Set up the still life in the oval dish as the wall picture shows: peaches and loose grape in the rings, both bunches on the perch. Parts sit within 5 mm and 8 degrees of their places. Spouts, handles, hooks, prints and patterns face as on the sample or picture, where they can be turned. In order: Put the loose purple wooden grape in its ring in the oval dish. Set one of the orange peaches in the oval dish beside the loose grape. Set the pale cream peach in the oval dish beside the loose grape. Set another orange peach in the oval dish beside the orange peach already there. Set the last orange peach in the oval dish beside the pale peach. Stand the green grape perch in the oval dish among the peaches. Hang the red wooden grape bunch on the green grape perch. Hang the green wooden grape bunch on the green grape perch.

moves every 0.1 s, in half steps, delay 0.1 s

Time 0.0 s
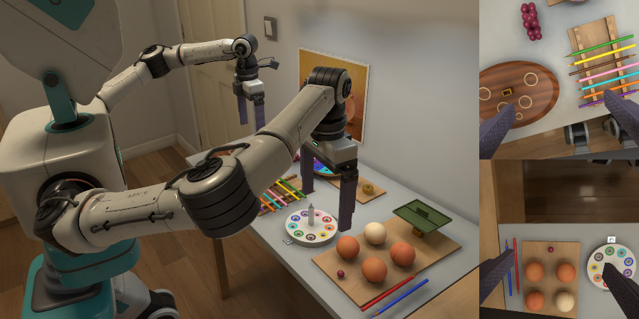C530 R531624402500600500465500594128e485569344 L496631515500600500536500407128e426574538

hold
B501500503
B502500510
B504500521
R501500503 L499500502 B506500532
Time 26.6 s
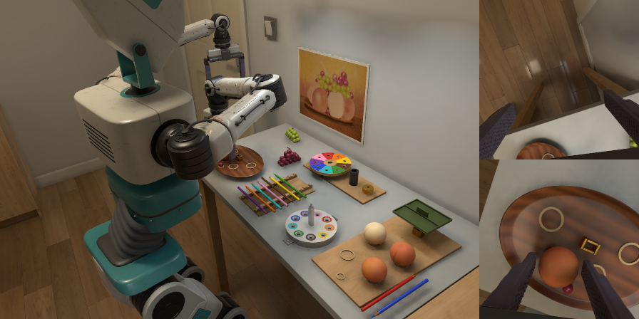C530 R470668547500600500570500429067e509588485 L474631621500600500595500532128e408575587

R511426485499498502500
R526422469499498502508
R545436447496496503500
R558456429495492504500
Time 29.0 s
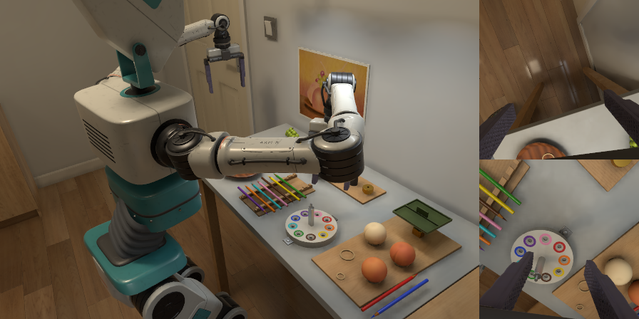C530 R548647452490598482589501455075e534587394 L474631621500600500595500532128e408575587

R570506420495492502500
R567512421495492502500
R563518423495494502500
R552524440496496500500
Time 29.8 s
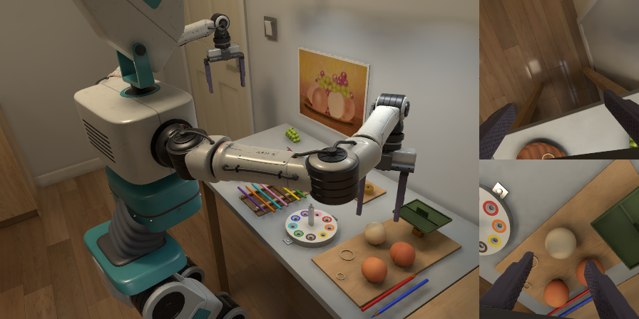C530 R569654427489596476592500461075e530591384 L474631621500600500595500532128e408575587

R500500500
hold
R501506503
R501520503
R499538502
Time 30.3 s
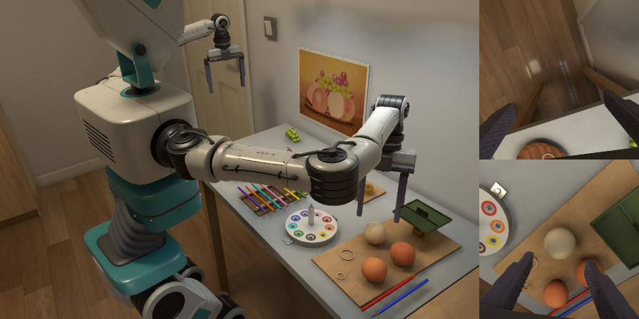C530 R569654427490597476592500461075e530592384 L474631621500600500595500532128e408575587

R498552499e500506500
R500552500e500504500
R499542502
R500534500
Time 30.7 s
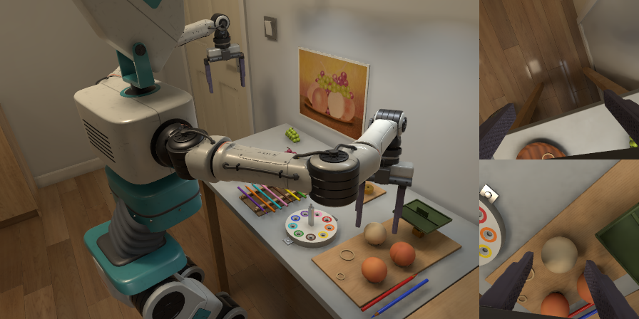C530 R569664427490596476592500461075e530593384 L474630621500600500595500532128e408575587

R500526500
R500516500
R500506500
hold
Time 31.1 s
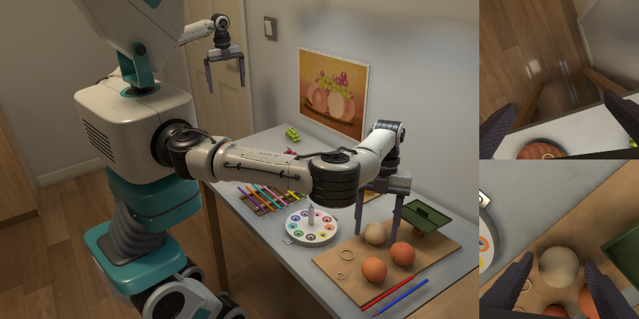C530 R569670427490596476592500461075e531594385 L474631621500600500595500532128e408575587

hold
R500500500500500500469
hold
hold
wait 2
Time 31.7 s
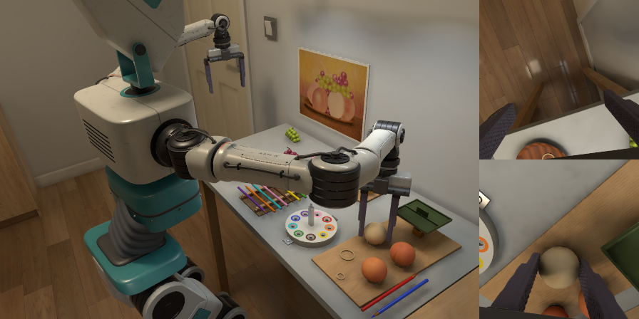C530 R569670427490597476592500461055e531594385 L474631621500600500595500532128e408575587

hold
R500490500
R500474500
R499450502
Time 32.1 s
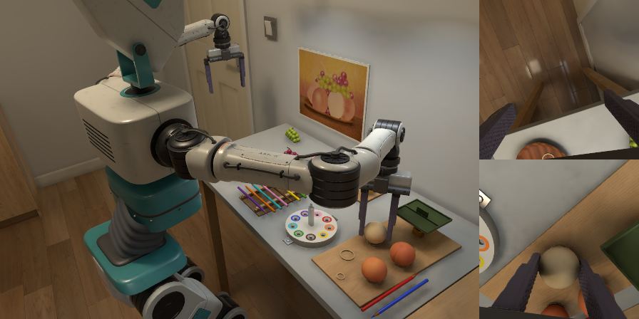C530 R569669427490596476592500461055e530594385 L474631621500600500595500532128e408575587

R496424507500498500500
R482414520500492500500
R464416540500488500500
R450432557499484502500
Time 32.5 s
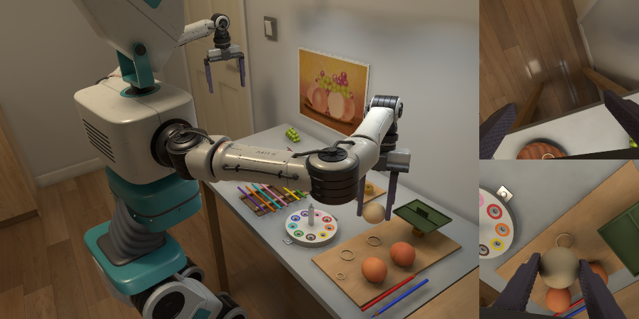C530 R566653431491597476594500465055e530591384 L474631621500600500595500532128e408575587

R439452569499480502500e515478534
R433472575499480502500e517478539
R430486580499480502500e519482547
R429494582502480501500e519480556
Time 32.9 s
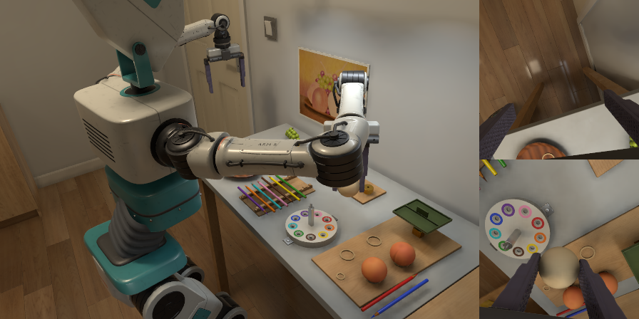C530 R553643446495596474598499479055e533587391 L474630621500600500595500532128e408575587

R429498582502480501500e515470559
R429500582502480501500e515470568
R429500582502480501500e514478574
R429500582501480503500e511482584
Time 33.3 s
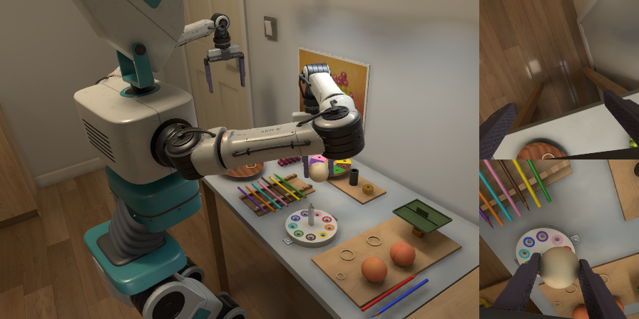C530 R537643464499596474600499495055e537581404 L474630621500600500595500532128e408575587

R429500582501480503500
R429500582502480501500
R429502582502480501500
R430500580500480500500
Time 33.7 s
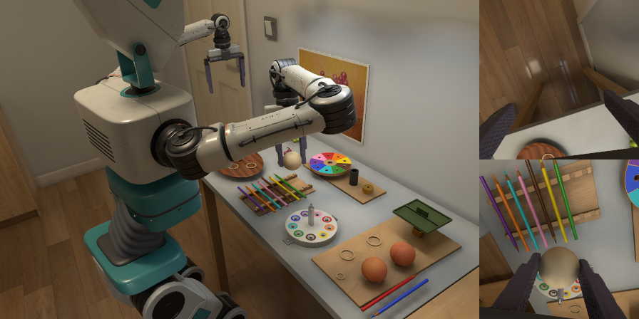C530 R522643482503596474599500510055e538578424 L474631621500600500595500532128e408575587

R430500580500480500500
R429500582502480501500e471486596
R429500582502480501500
R429500582502480501500
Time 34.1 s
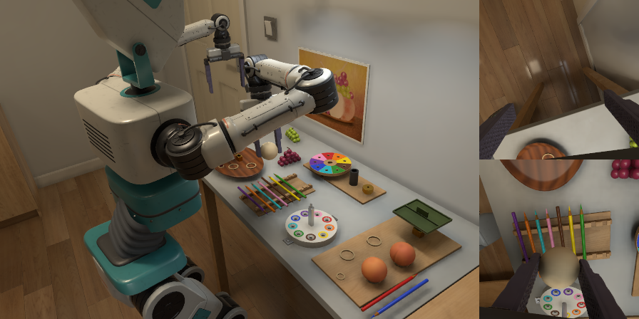C530 R506643500507596474597500525055e534575446 L474631621500600500595500532128e408575587

R429502582502480501500
R429504582502480501500
R429508582502480501500
R434518578503482499500
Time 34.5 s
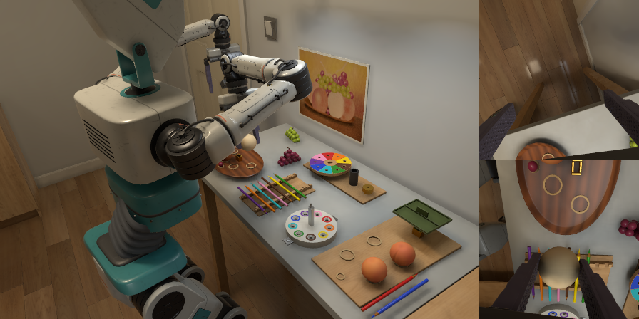C530 R490644518510596475592501540055e523575467 L474631621500600500595500532128e408575587

R438530573503484499500
R452538558502488501500
R472542535
R489534515
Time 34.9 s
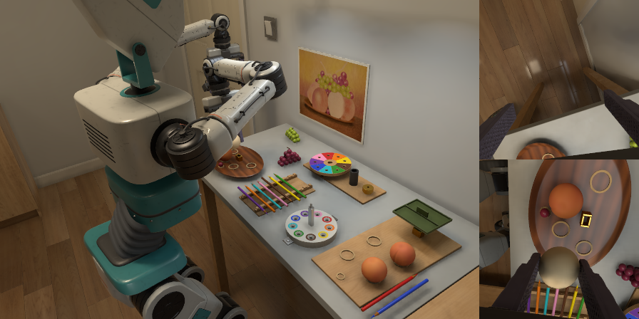C530 R478650532512596477587501549055e510579483 L474631621500600500595500532128e408575587

R498516503
hold
hold
hold
R500520500
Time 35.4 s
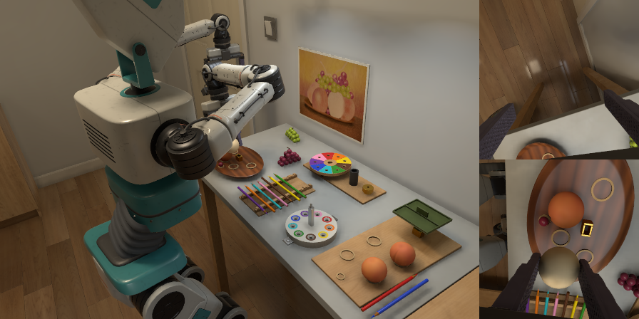C530 R477654533512597478587500549055e508582484 L474631621500600500595500532128e408575587

R500542500
R500556500
R499560502
R500548500
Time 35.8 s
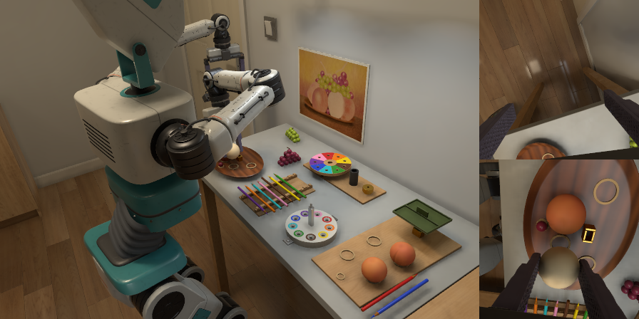C530 R477661533512597477587500549055e508586485 L474631621500600500595500532128e408575587

R500532500
R500516500
hold
hold
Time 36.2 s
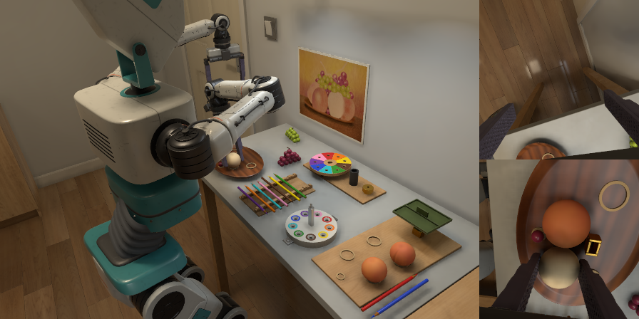C530 R477669533512597477587500549055e508590486 L474631621500600500595500532128e408575587

hold
hold
hold
R497500501
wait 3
R500500500500500500512
hold
hold
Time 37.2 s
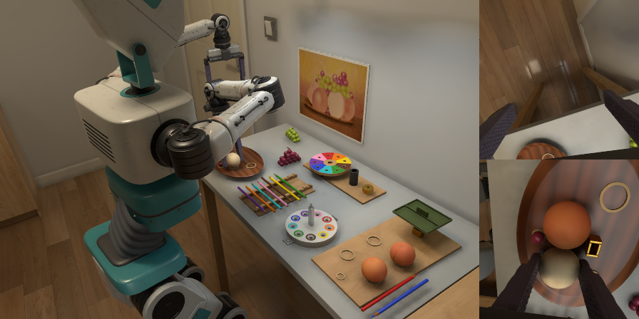C530 R477669533512597477587500549055e508590486 L474631621500600500595500532128e408575587

hold
R500488500
R500468500
R506444494
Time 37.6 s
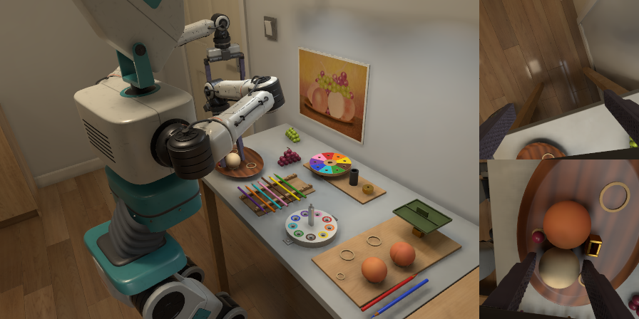C530 R477668533512597477587500549067e508590486 L474631621500600500595500532128e408575587

R514422483502502501500
R528420465503508502508
R546438443505514503500
R560460426507518504500
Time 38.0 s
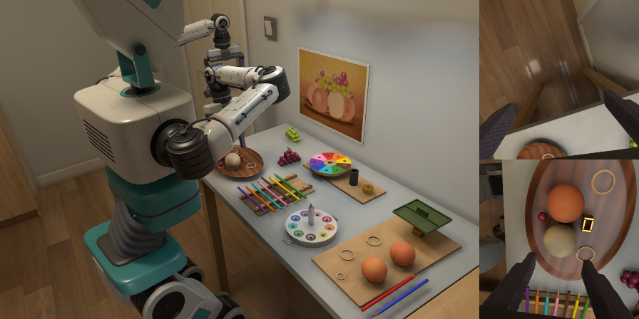C530 R480653529511597479588500547067e513581480 L474631621500600500595500532128e408575587

R566476418507520504500
R567488416509520505500e568488391
R567496416509520505500
R567500416508520502500
